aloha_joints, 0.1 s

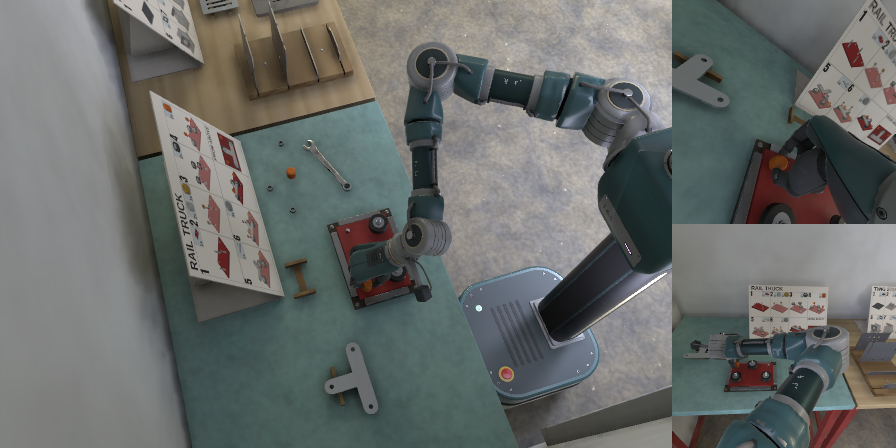R joints 86 40 -106 111 41 -74 96, 549 -89 43, 1 0 -100, 98 -20 1, 8, tips 15 30 124, 16 61 125, 7 45 63, -10 43 56, -22 42 51. Torso joints 718. Base. Camera 730 291 1245, -12 -40 -91, -96 29 0
[1.493, 0.692, -1.850, 1.938, 0.709, -1.296, 1.679, 0.09, 0.015, 0.030, 0.124, 0.016, 0.061, 0.125, 0.007, 0.045, 0.063, -0.010, 0.043, 0.056, -0.022, 0.042, 0.051, 0.718, 0.000, 0.000, 0.000]

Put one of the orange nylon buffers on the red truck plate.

[1.484, 0.688, -1.853, 1.934, 0.699, -1.293, 1.684, 0.00, 0.016, 0.041, 0.120, 0.017, 0.049, 0.122, 0.007, 0.045, 0.063, -0.010, 0.043, 0.055, -0.022, 0.042, 0.051, 0.718, 0.000, 0.000, 0.000]
